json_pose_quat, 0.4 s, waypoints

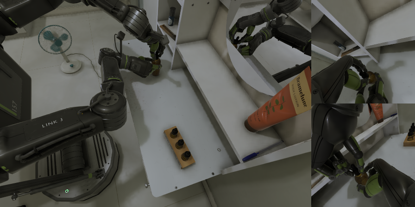R 596 105 71, 79 39 -48, 44 -90 1, 21, tips 15 24 123, 15 75 125, 7 44 63, -10 43 56, -22 41 51. L 599 104 116, 0 0 -100, -85 -53 0, 15, tips 15 -32 124, 24 -62 125, 6 -61 125, -10 -40 62, -21 -40 56. Base. Camera 377 -387 594, 22 46 -86, 93 -37 4
{"right": {"position": [0.596, 0.105, 0.071], "rotation": [0.114, -0.836, -0.196, -0.499], "gripper": 0.021, "thumb": [0.015, 0.024, 0.123], "index": [0.015, 0.075, 0.125], "middle": [0.007, 0.044, 0.063], "ring": [-0.010, 0.043, 0.056], "little": [-0.022, 0.041, 0.051]}, "left": {"position": [0.599, 0.104, 0.116], "rotation": [0.001, -0.875, 0.485, 0.003], "gripper": 0.015, "thumb": [0.015, -0.032, 0.124], "index": [0.024, -0.062, 0.125], "middle": [0.006, -0.061, 0.125], "ring": [-0.010, -0.040, 0.062], "little": [-0.021, -0.040, 0.056]}, "base": [0.000, 0.000, 0.000]}

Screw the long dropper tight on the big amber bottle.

{"right": {"position": [0.596, 0.107, 0.071], "rotation": [0.113, -0.836, -0.196, -0.500], "gripper": 0.006, "thumb": [0.020, 0.065, 0.105], "index": [0.023, 0.025, 0.101], "middle": [0.007, 0.045, 0.063], "little": [-0.021, 0.041, 0.051]}, "left": {"position": [0.600, 0.105, 0.116], "rotation": [0.003, -0.593, 0.805, 0.004], "gripper": 0.000, "thumb": [0.016, -0.044, 0.121], "index": [0.023, -0.055, 0.124], "middle": [0.006, -0.057, 0.123], "ring": [-0.010, -0.041, 0.058], "little": [-0.021, -0.041, 0.052]}}
